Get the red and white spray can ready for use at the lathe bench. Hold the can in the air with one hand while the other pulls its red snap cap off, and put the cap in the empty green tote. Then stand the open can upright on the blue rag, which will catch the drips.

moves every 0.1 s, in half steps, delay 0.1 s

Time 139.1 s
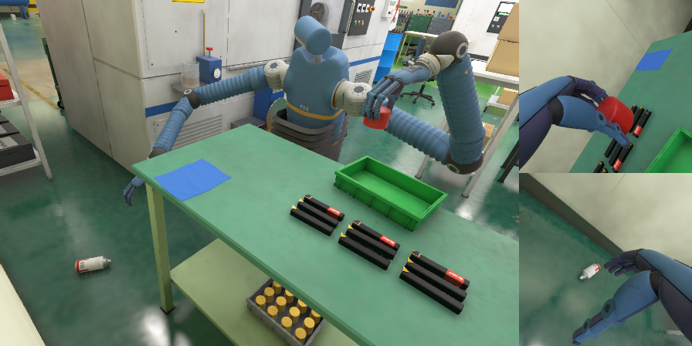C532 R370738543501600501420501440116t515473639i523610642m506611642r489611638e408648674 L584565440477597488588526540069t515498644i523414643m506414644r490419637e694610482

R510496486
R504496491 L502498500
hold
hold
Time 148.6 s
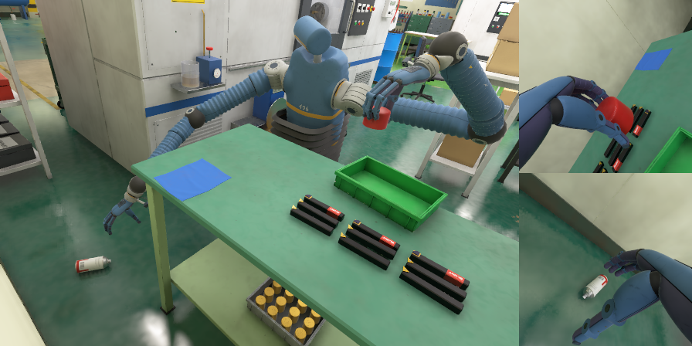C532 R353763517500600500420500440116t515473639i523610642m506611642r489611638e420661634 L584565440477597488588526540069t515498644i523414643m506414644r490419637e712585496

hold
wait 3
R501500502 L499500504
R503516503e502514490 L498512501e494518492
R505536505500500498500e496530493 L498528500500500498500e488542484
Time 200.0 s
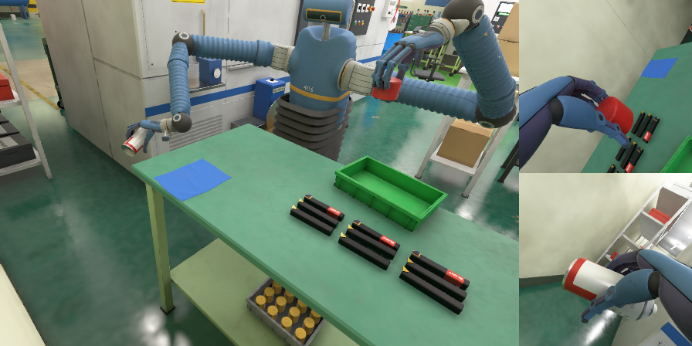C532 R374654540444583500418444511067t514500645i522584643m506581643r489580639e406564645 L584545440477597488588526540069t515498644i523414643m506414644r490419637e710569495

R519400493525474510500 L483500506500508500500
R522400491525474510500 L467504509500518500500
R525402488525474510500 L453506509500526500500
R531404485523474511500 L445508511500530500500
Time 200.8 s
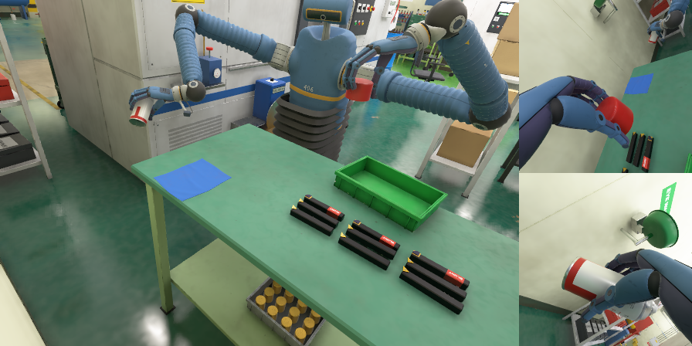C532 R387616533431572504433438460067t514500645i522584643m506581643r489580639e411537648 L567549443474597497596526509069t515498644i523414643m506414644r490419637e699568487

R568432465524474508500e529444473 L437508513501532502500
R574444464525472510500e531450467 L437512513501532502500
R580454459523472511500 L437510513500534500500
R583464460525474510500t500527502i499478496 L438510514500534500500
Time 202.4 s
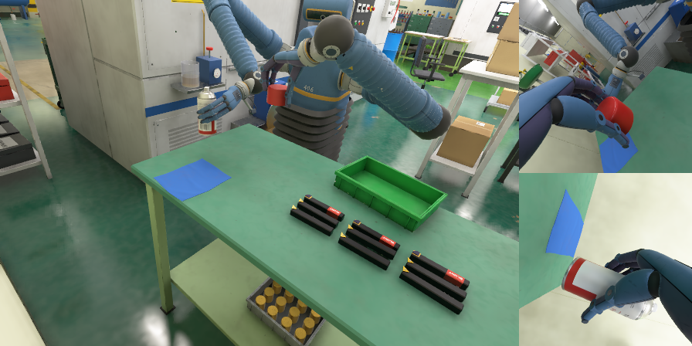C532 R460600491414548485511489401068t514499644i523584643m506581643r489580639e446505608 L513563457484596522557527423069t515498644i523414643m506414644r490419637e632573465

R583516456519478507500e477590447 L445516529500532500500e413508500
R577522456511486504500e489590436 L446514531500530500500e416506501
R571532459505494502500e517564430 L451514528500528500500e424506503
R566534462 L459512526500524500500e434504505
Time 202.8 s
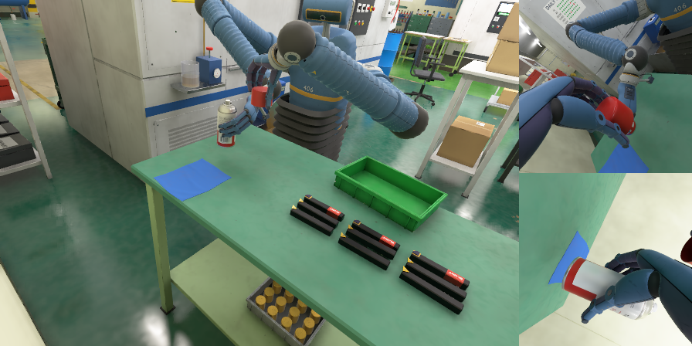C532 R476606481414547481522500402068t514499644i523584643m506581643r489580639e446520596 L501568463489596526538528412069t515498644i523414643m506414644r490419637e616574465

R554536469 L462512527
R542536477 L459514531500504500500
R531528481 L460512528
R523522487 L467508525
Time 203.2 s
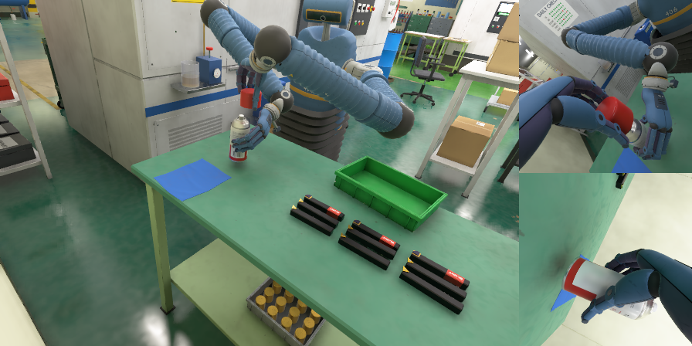C532 R486614474414547481522500402068t514499644i523584643m506581643r489580639e453526586 L493571468491596527533528410069t515498644i523414643m506414644r490419637e607575466

R513512494 L483504515
hold
hold
R502494504
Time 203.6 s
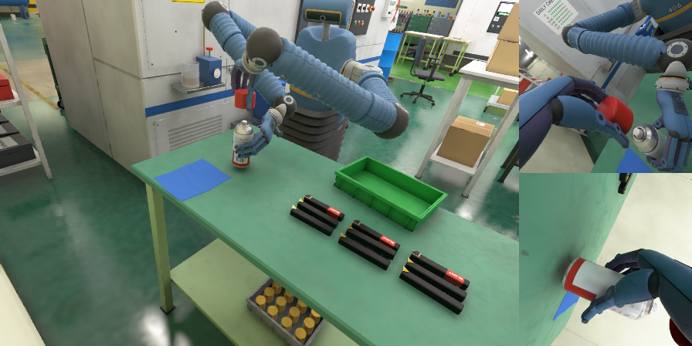C532 R488616473414547481522500402068t514499644i523584643m506581643r489580639e454527584 L491572469491596526533528410069t515498644i523414643m506414644r490419637e606576467

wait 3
R500494504
hold
hold
Rt501527502m500488497
hold
R500498504497498499500
R500502504494498496500
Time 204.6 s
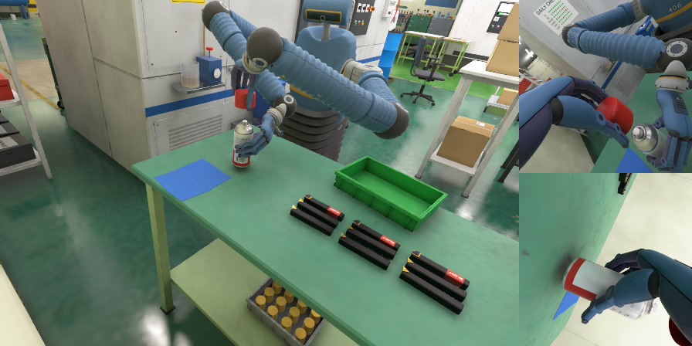C532 R488616473414547481522500402069t514499644i523584643m506581643r489580639e454527584 L491572469491596526533528410069t515498644i523414643m506414644r490419637e606576467

R498506505494500496500
R499506503t502527503
R499506503499500498500
R501506502
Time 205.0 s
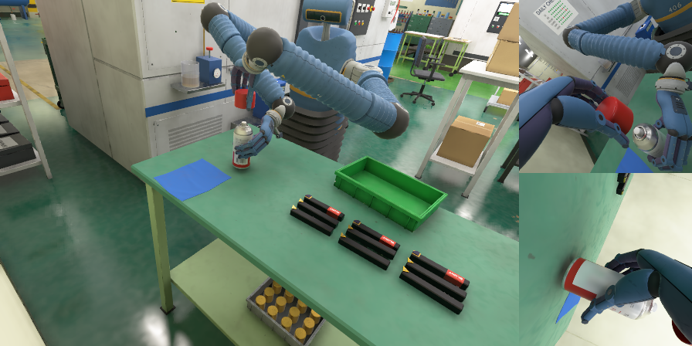C532 R488618473415548479522496403069t515499644i523584643m506581643r489580639e452529584 L491572469491596526533528410069t515498644i523414643m506414644r490419637e606576467

R500504504
R502504504
R501504502
R501502502
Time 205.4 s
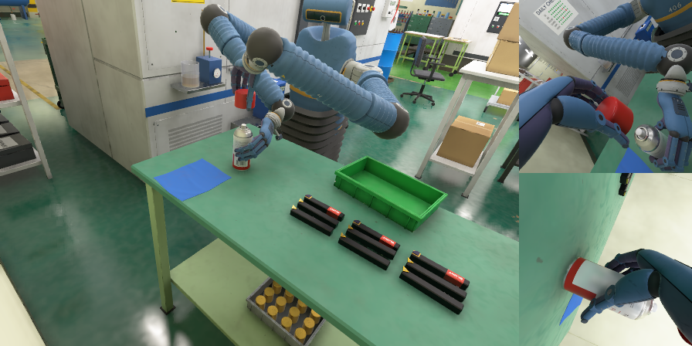C532 R488621473415548478523496403068t515499644i523584643m506581643r489580639e452531583 L491572469491596526533528410069t515498644i523414643m506414644r490419637e606576467

R499494503
R499494503
hold
hold
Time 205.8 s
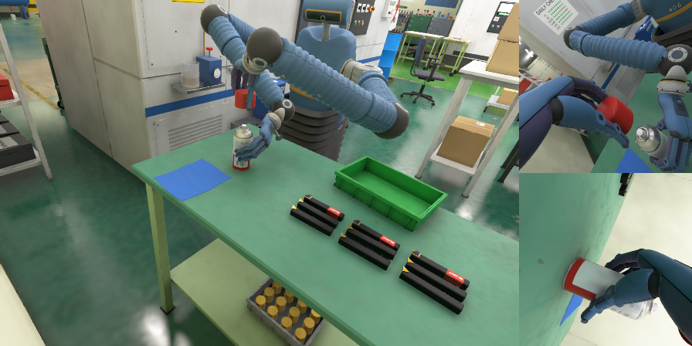C532 R488621473415548478523496403068t515499644i523584643m506581643r489580639e452530583 L491572469491596526533528410069t515498644i523414643m506414644r490419637e606576467

hold
hold
L502514504501500502500
L503534501
L503546501503500501500
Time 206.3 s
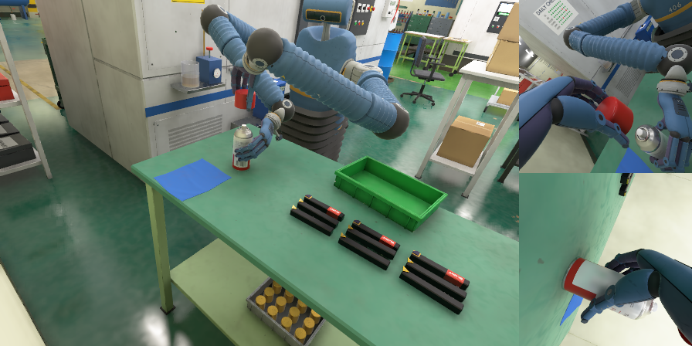C532 R488620473415548478523496403068t515499644i523584643m506581643r489580639e452530583 L491573470490596527533528410069t515498644i523414643m506414644r490419637e606577466

L503546501504500503500
L501546502e509528500
Rt500527503i499477496 L501542502
L500536504
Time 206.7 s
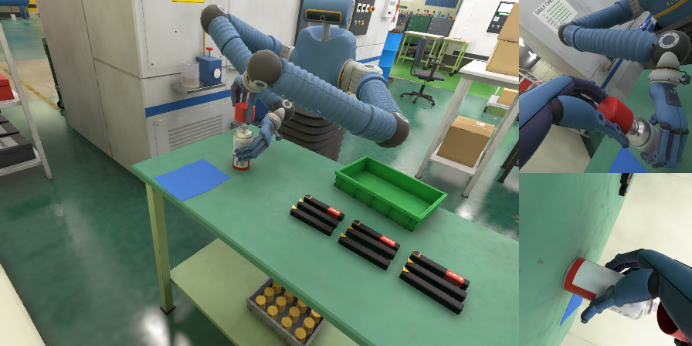C532 R488620473415548478523496403068t515499644i523584643m506581643r489580639e452530583 L491585469489595529532531410069t515498644i523414643m506414644r490419637e609583466

L500532504
L499526503
L501518502
L501508502
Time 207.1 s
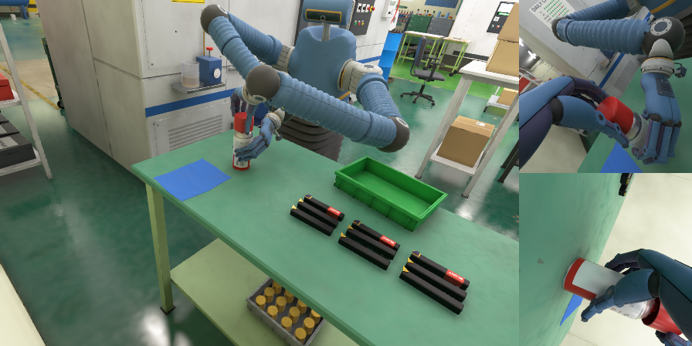C532 R488620473415548478523496403067t515501645i524584643m506581643r489580639e452530583 L491592469489595529532531410069t515498644i523414643m506414644r490419637e610588466

hold
hold
hold
L500498504
L501502506
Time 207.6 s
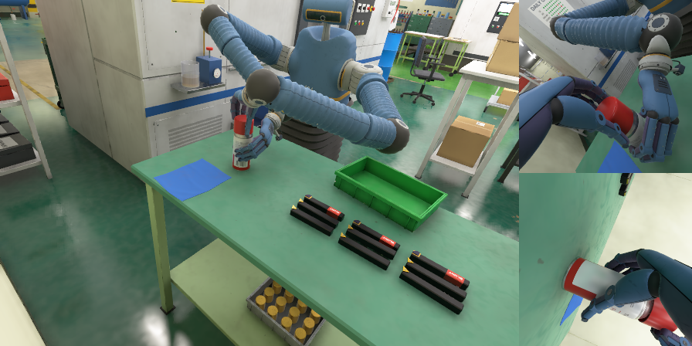C532 R488620473415548478523496403067t515501645i524585643m506581643r489580639e452530583 L491594469489595528532531410069t515498644i523414643m506414644r490419637e611588466

L502504508
L503506505
L502508504
L499506503
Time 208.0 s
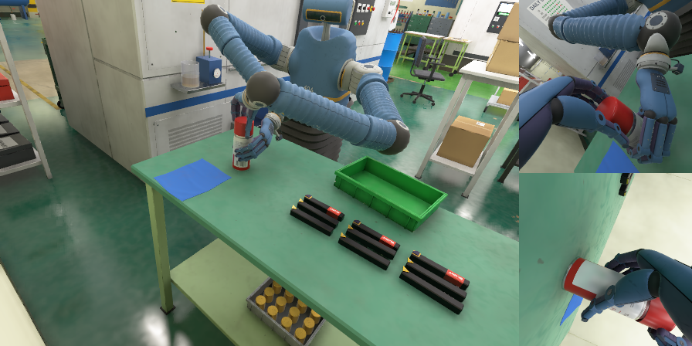C532 R488620473415548478523496403067t515501645i524584643m506581643r489580639e452530583 L492596470489595528532531410069t515498644i523414643m506414644r490419637e612590466

L499504503
L499506503e498500501
L499508503
L499510503
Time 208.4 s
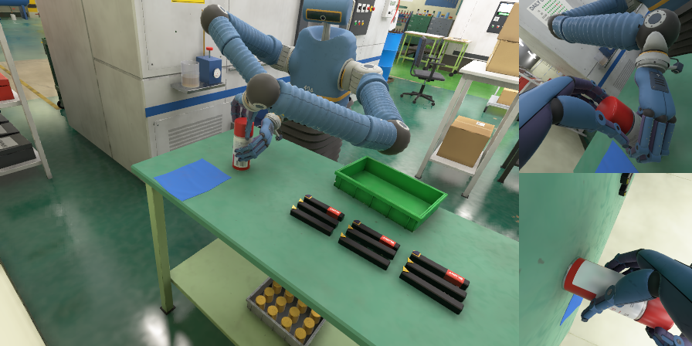C532 R488620473415548478523496403067t515501645i524585643m506581643r489580639e452530583 L492597470489595529532531410069t515498644i523414643m506414644r490419637e612590466

L499514503
L499514503
L499516503
L499518503
Lt501468502i498523495m500513496
hold
L497518504r500505499
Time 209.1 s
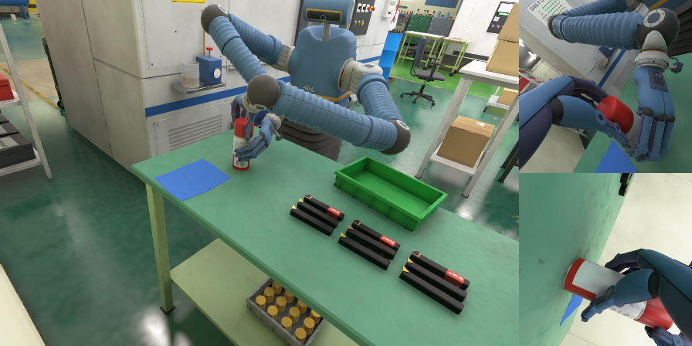C532 R488620473415548478523496403067t515501645i524584643m506581643r489580639e452531583 L492597469488595529532531410067t515495645i523412643m506412643r490419637e612590466

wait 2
L498508505
L498500505
R501488502 L498492505
R501478502 L498482505
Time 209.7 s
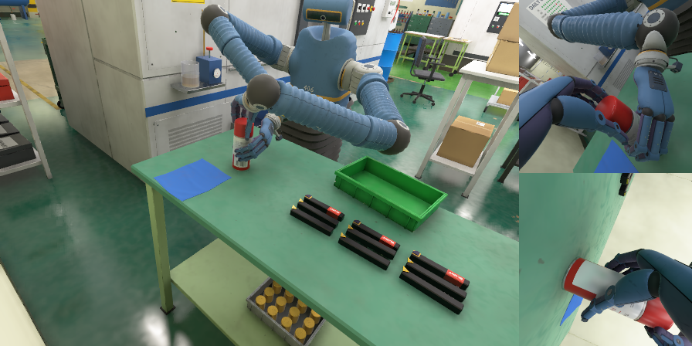C532 R488621473415548478523496403067t515501645i524584643m506581643r489580639e452531583 L492597469489595528532530410067t515494645i523412642m506412643r489420637e612590466

R502460504 L501466506
R502444504 L501450506
R502438504 L499442507e484474499
R499436503 L498442505e484470499
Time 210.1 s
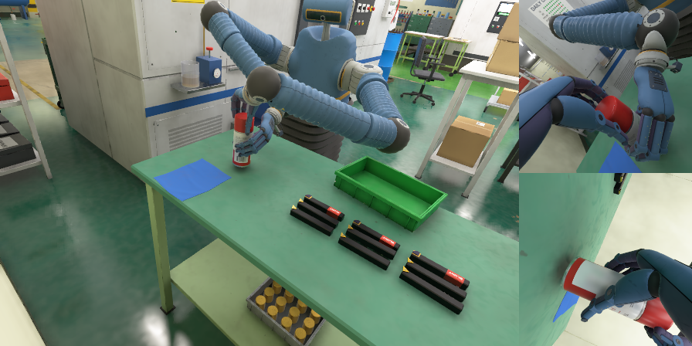C532 R488613473415548478523496403067t516501645i524584643m506581643r489580639e452525586 L492589469489595528532530410067t515494645i523412642m506412643r489420637e610585466

R501444502 L498450505
R501452502 L498456505
R501470502 L500474504
R501480502 L500486504
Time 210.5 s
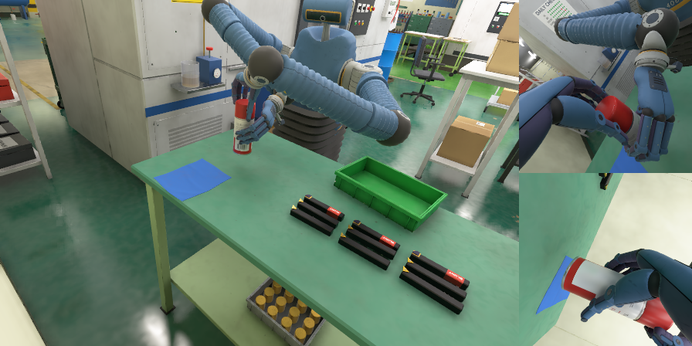C532 R488603473415548478523496403067t516501645i524584643m506581643r489580639e452520589 L492579470489595528532530410067t515494645i523412642m506412643r489420637e609581466

Rt498526502i497477496r501497500 L497492504
hold
hold
hold
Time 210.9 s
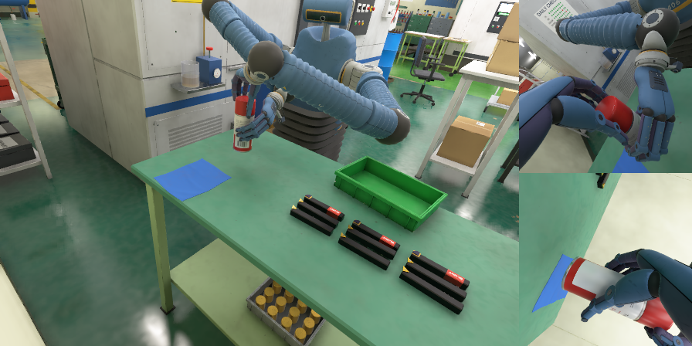C532 R488602473415548478523496403067t515501645i523584643m506581643r490580639e453519590 L491578469489595528532530410067t515494645i523412642m506412643r489420637e608580466

L500492504
L500486504
L500480504
L500474504t501470501r500502500
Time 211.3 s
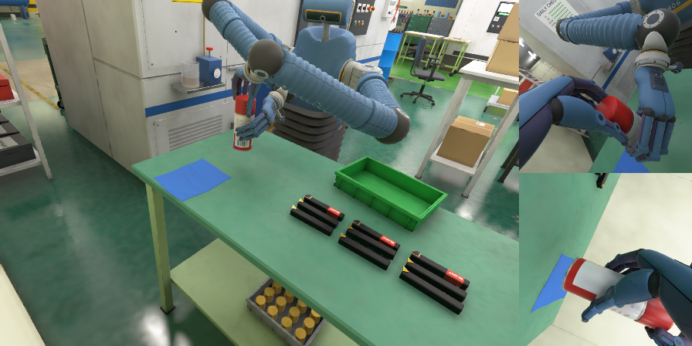C532 R488601473415548478523496403067t514501645i522584643m506581643r490580639e453519590 L491577469489595528532530410067t515494645i523412642m506412643r489420637e608580466

L500464504
L500454504
L499458503e486480502
L500458504e490476503
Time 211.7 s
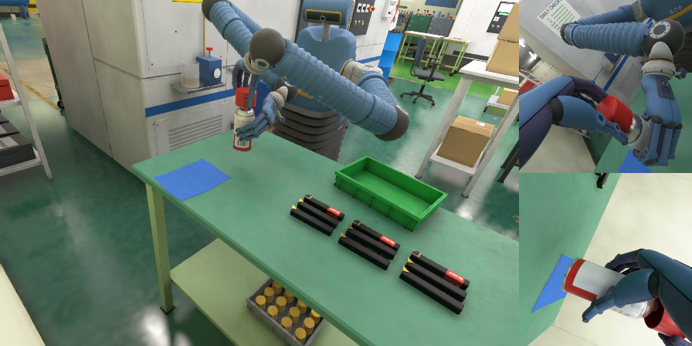C532 R488602473415548478523496403067t513501645i523584643m506581643r490580639e453519590 L491570470489595528532530410066t515494646i523413642m506412643r489420637e606576466

L500460504
L500470504
L499482503
hold
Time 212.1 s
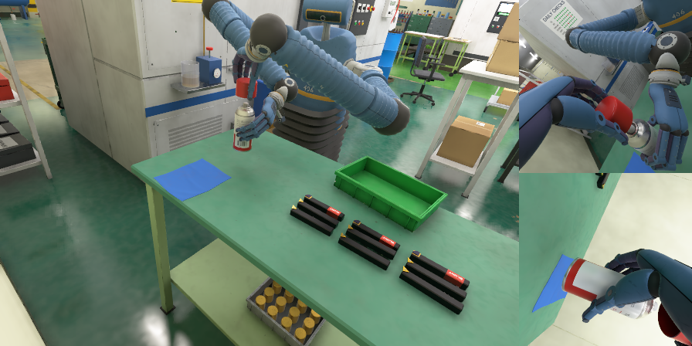C532 R488602473415548478523496403067t513501645i523584643m506581643r490580639e453519590 L491564470489595529532531410066t515494646i523413642m506412643r489420637e605572467

Rt502526502r499497499
L502496504
hold
hold
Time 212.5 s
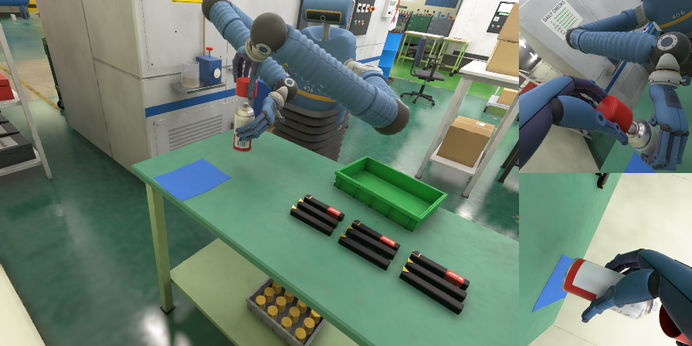C532 R488602473415548478523496403067t514501645i523584643m506581643r489580639e453519590 L491564470489595528532531410066t515494646i523413642m506412643r489420637e605572467

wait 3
L530494497
L562492490
L587492482500496500500e573510491
R502494504 L595494481499492498500e583512493
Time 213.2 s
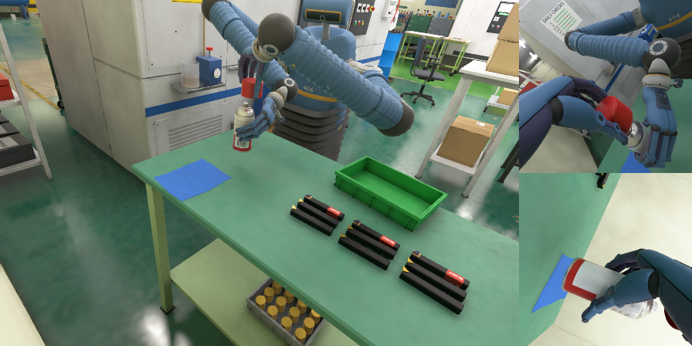C532 R488602473415548478523496403067t514500645i523584643m506581643r489580639e453519589 L498563468489595528532530410066t515494646i523413642m506412643r489420637e611573466

L600500478499490498500e594516497
R498496501 L600510478499488498500e600516500
R489496496500502500500 L600520478499486498500
R480496492 L600524481497486499500
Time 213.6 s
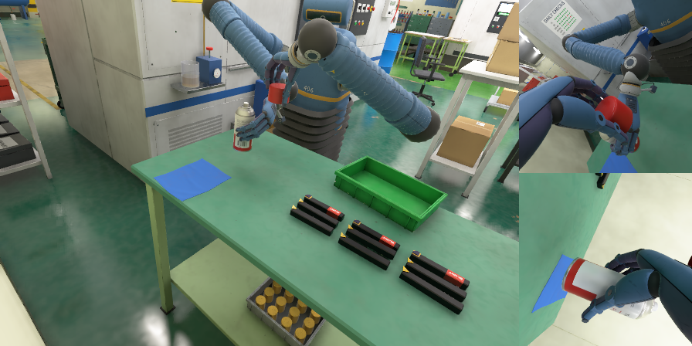C532 R488602473415548479523496403067t514500645i523584643m506581643r489580639e453519590 L522565462487596526540529413066t515494646i523413642m506412643r489420637e638577465

R475498485500504500500 L599526479497484499500
R472498484 L599526479499484498500e603514519
R470498483497502499500 L599528479499486498500e601510525
R466498481497504499500 L600526481499486498500e599514530
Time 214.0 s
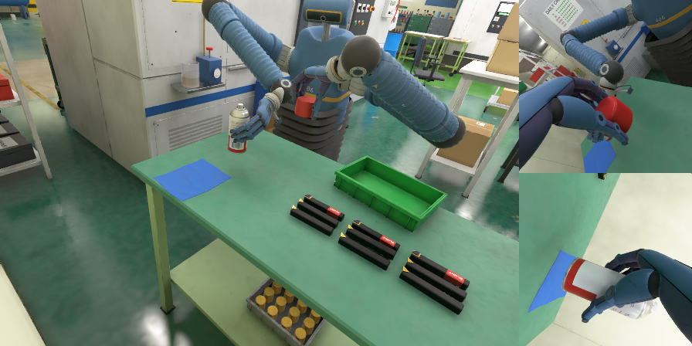C532 R482602469415548481520496402067t514500645i523584643m506581643r489580639e451521589 L543572456485596523550528418066t515494646i523413642m506412643r489420637e662580470

R463496478500504500500 L600526481499486498500e599510534
R463500478500504500500 L599530479499486498500
R462498476500504500500 L599528479499486498500
R462496476500504500500 L599526479499486498500
